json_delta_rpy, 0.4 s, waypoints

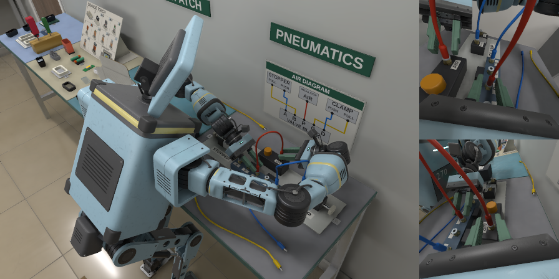R 458 -353 95, -26 87 -41, 96 28 0, 27. L 355 -307 71, -1 -88 -48, -100 0 1, 27. Base. Camera -315 -850 1035, 46 56 -69, 73 -68 -7

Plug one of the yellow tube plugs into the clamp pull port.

{"right": {"position": {"x": 17.1, "y": -40.0, "z": 37.5}, "rotation": {"roll": -3.9, "pitch": -1.1, "yaw": 1.5}}, "left": {"position": {"x": 9.0, "y": 60.3, "z": 26.9}, "rotation": {"roll": 10.3, "pitch": 0.1, "yaw": -2.8}}, "base": {"forward": -0.1, "left": 0.1, "turn_left": 0.0}}
